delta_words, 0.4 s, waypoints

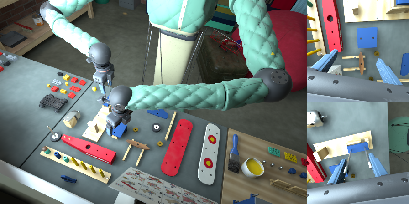R -183 666 605, 0 100 0, 35 0 94, 55. L -96 679 393, -13 99 5, 59 4 80, 98. Base. Camera 854, 7 78 62, 100 -9 0

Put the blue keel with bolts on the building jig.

R right 0 tipaway 0 close 10 L right 3 down 93 away 41 tipaway 3 ccw 16 tipleft 1 B500500500
